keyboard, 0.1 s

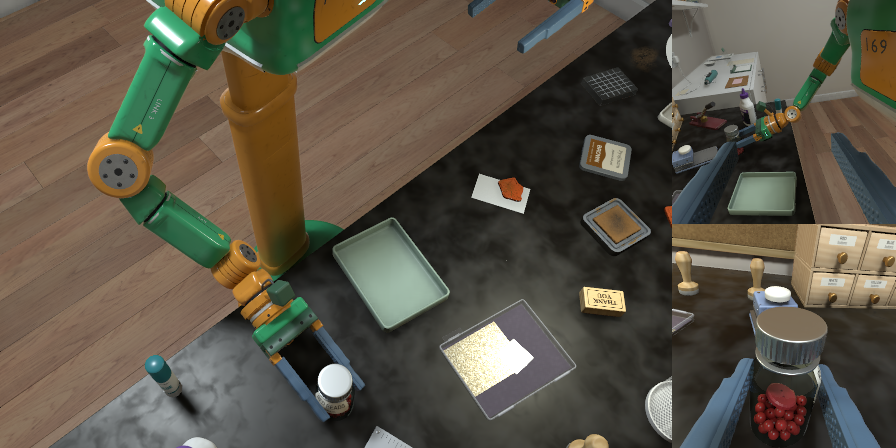R 2 795 228, 63 31 -72, -75 -1 -66, 52. L 215 515 634, -78 23 -58, -59 2 80, 80. Camera 843, 0 85 53, 100 0 0

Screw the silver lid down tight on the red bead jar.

R> r5 x13 L> a1 f2 s3 i3 q1 j1
